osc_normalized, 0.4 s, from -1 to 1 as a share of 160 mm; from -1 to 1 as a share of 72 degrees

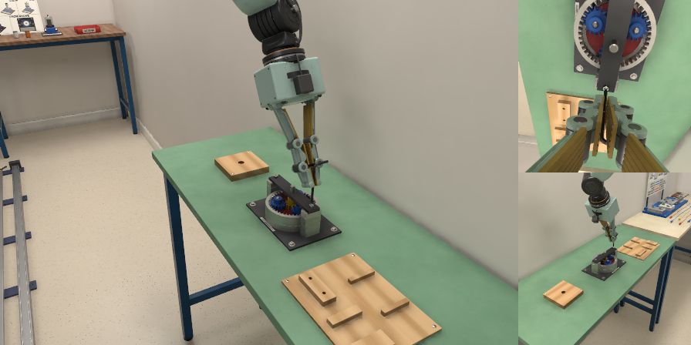R 807 -291 146, -6 -45 -89, 99 -13 0, 4. Base. Camera 256 -854 575, 52 71 -47, 80 -59 0

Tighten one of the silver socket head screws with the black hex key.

[0.003, -0.002, -0.044, 0.005, -0.001, 0.000, 1.00, 0.000, 0.000, 0.000]
